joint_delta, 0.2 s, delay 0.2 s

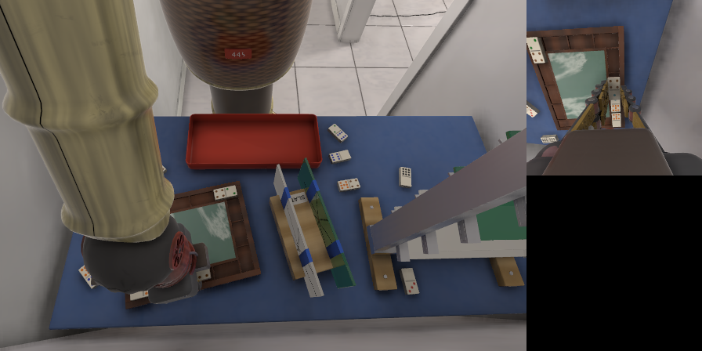R joints 8 53 17 82 1 28 -110, 666 -90 830, 0 0 -100, 98 19 0, 24. Torso joints 354. Base. Camera 719 15 1374, -41 5 -91, 5 100 4

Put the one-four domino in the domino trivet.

R500514503491500491501490 B500500500
